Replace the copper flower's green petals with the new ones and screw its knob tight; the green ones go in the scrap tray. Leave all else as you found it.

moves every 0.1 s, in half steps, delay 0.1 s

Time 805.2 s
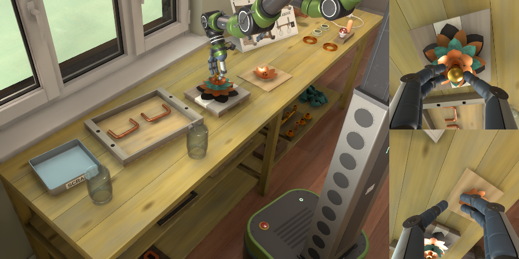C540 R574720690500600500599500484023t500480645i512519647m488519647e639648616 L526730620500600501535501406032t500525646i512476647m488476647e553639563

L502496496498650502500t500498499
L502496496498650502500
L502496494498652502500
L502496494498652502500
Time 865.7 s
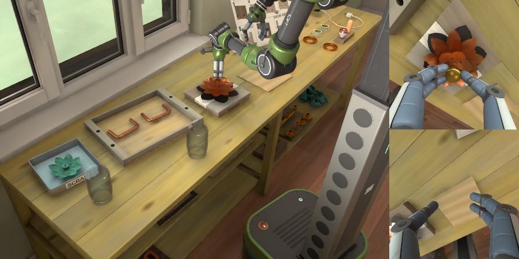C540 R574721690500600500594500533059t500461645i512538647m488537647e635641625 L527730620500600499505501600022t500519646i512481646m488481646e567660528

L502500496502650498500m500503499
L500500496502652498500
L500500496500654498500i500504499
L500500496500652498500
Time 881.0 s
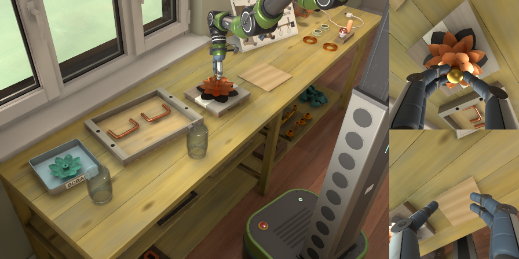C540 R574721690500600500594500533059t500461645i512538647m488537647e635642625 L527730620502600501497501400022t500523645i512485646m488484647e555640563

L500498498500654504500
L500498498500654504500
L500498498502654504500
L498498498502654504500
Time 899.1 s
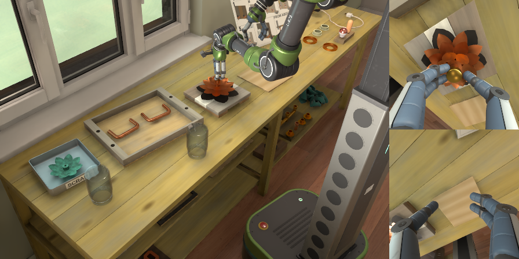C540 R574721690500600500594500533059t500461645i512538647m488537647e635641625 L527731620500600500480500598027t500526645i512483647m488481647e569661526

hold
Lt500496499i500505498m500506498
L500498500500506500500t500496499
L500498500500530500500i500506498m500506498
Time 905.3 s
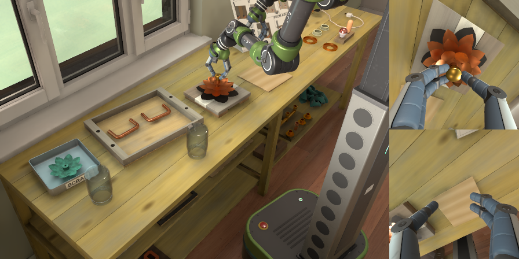C540 R574721690500600500594500533059t500461645i512538647m488537647e635641625 L527731620500600501408499540019t500519644i512483647m488485646e570659532

hold
L500504492498502498500
hold
hold
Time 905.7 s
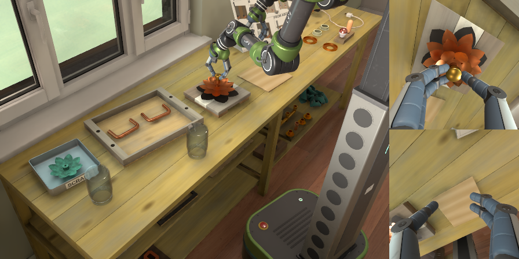C540 R574721690500600500594500533059t500461645i512538647m488537647e635641625 L527731620500600500409500541019t500519644i512483647m488485646e570660532

hold
L500504492500500500500t500480491i500520492m500519492
Lt500493498i500507498m500507498
Lt500501500i500499500m500499500
Lt500502500i500498500m500498500
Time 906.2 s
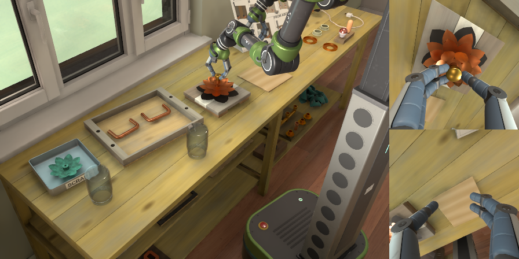C540 R574721690500600500594500533059t500461645i512538647m488537647e635641625 L527731620500600500409500542020t500520644i512483647m488484646e570660532

Lt500503500i500497500m500497500
Lt500503500i500497500m500496500
Lt500503500i500497500
Lt500500499m500498500
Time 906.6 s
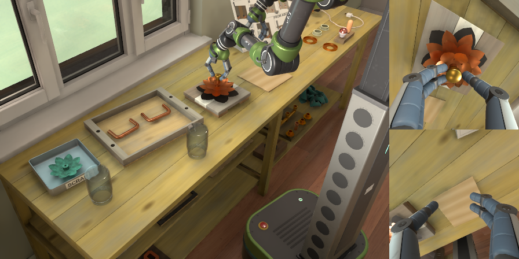C540 R574721690500600500594500533059t500461645i512538647m488537647e635641625 L527731620500600500409500542028t500524644i512479647m488480646e570660531

Lt500501500i500494500m500493500
L502488498t500511501i500487500m500485500
L502472498t500519502i500481500m500479500
L502444496m500484500
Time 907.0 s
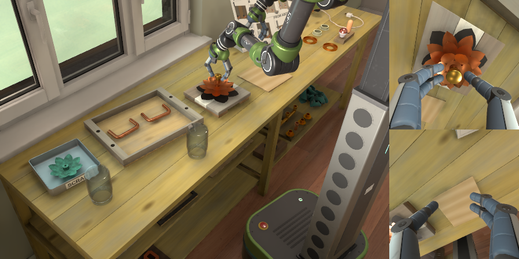C540 R574721690500600500594500533059t500461645i512538647m488537647e635641625 L527731619500600500409500542043t500530645i512470647m488470647e570660531

L504418490t500510500
L512398470
L521390448
L531402428
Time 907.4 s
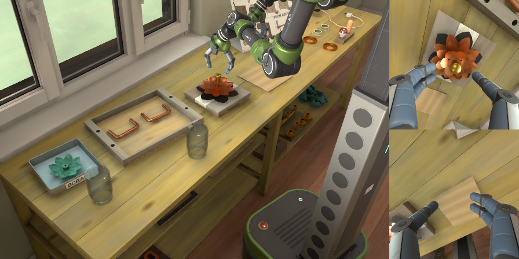C540 R574721690500600500594500533059t500461645i512538647m488537647e635641625 L528718617500600500409500542069t500544645i512458647m488458647e571660528

L537420420
L531444430
L523464448i500499500
L514480468
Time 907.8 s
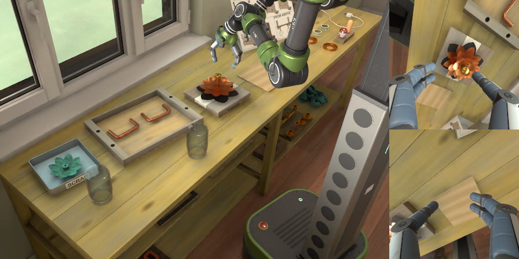C540 R574721690500600500594500533059t500461645i512538647m488537647e635641625 L533706606500600501409500542069t500544645i512458647m488457647e575663518

hold
hold
hold
hold
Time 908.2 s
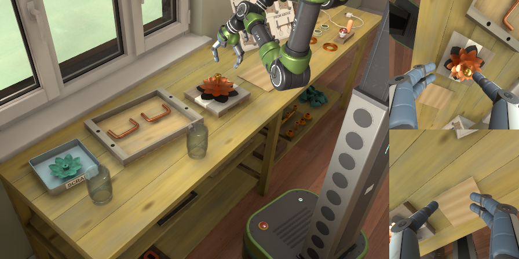C540 R574721690500600500594500533059t500461645i512538647m488537647e635641625 L534704604500600500409500542070t500544645i512457647m488457647e576663515

hold
hold
hold
hold
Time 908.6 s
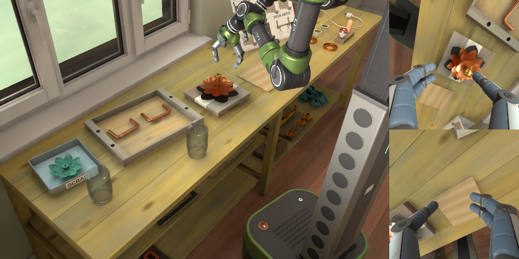C540 R574721690500600500594500533059t500461645i512538647m488537647e635641625 L534704603500600500409500542070t500544645i512457647m488457647e576663515

hold
hold
hold
hold
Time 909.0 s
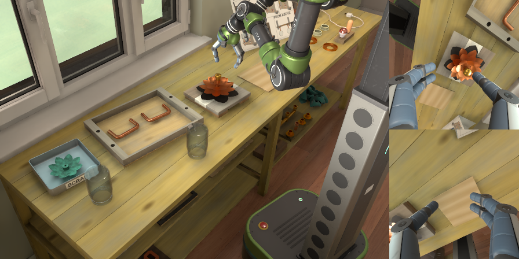C540 R574721690500600500594500533059t500461645i512538647m488537647e635641625 L534704603500600500409500542070t500544645i512457647m488457647e576663515

done
